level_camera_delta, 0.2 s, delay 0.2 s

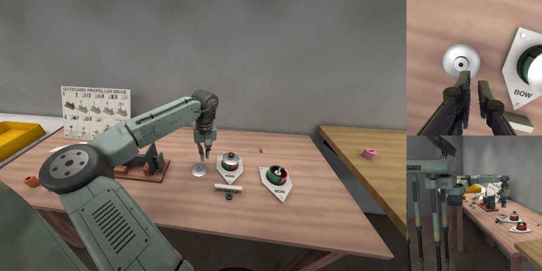R 6 455 449, 1 100 0, 99 -1 16, 10. Base. Camera 561, 0 61 79, 100 0 0

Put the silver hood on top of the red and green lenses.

R475537506500503501500 B500500500
